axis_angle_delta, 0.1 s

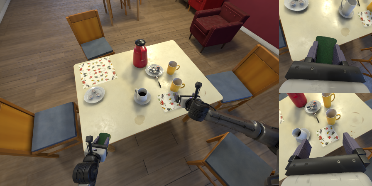R 448 -398 1030, 73 -30 -61, -38 -93 0, 94. L 397 125 947, 70 -38 -60, -48 -88 0, 43. Base. Head -21 59. Camera 224 -24 1627, 49 -19 -85, -36 -93 0

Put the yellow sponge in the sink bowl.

right position: 0.0 0.0 2.1
left position: 0.0 0.0 2.2; gripper: 4.0
